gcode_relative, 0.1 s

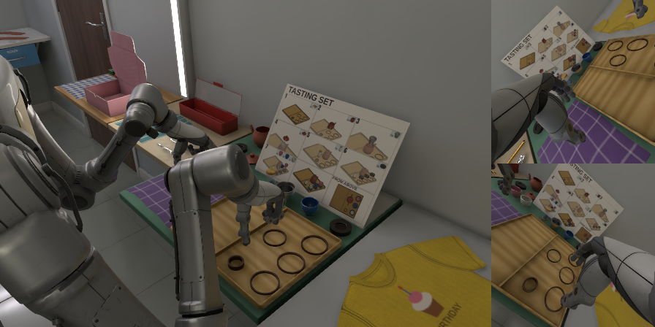R 489 -147 147, 0 -1 -100, 96 28 0, 75, tips 11 5 134, 26 98 135, 6 96 135, -10 43 72. L 488 172 128, 0 0 -100, -96 27 0, 75, tips 11 -5 134, 26 -98 135, 6 -96 135, -11 -43 71. Base. Camera 144 -686 698, 43 74 -52, 86 -52 -2

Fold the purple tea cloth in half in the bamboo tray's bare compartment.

T1 G91 G1 X-6.0 Y21.5 Z-1.7 A0.0 B-0.1 C4.2 S73.0
T1 M100 (thumb) -0.3 2.1 0.0
T2 G91 G1 X5.7 Y8.2 Z-3.5 A-0.2 B-0.1 C-4.3 S71.7
T2 M100 (thumb) -0.3 -2.1 0.0
T2 M100 (middle) 0.0 1.0 0.0
T2 M100 (ring) -0.4 -0.1 -0.9
